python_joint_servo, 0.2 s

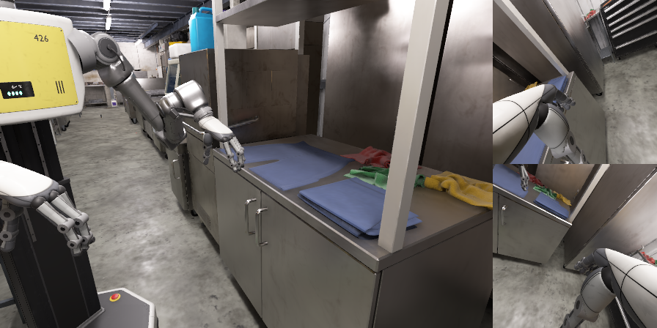R joints 16 40 -23 133 37 -85 21, 527 -219 1023, 0 0 -100, 86 50 0, 104, tips 9 -10 133, 25 112 135, 6 113 135, -11 113 131. L joints 10 32 -21 132 15 -94 38, 527 269 1003, 0 0 -100, -100 0 0, 104, tips 9 10 133, 25 -112 135, 6 -113 135, -11 -113 131. Torso joints 860. Base. Camera 1005 -392 1280, -47 82 -32, 87 50 -2
right.servo_j([0.271, 0.699, -0.401, 2.327, 0.644, -1.487, 0.364])
right.gripper.move(0.104)
right.move_thumb(0.009, -0.010, 0.133)
right.move_index(0.025, 0.112, 0.135)
right.move_middle(0.006, 0.113, 0.135)
right.move_ring(-0.011, 0.113, 0.131)
left.servo_j([0.174, 0.565, -0.361, 2.303, 0.260, -1.640, 0.660])
left.gripper.move(0.104)
left.move_thumb(0.009, 0.010, 0.133)
left.move_index(0.025, -0.112, 0.135)
left.move_middle(0.006, -0.113, 0.135)
left.move_ring(-0.011, -0.113, 0.131)
torso.move(0.860)
base.move(0.000, 0.000, 0.000)

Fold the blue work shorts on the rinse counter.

right.servo_j([0.272, 0.699, -0.402, 2.327, 0.644, -1.488, 0.365])
right.move_middle(0.007, 0.113, 0.135)
left.servo_j([0.173, 0.565, -0.360, 2.302, 0.261, -1.639, 0.659])
base.move(0.028, 0.004, 0.104)
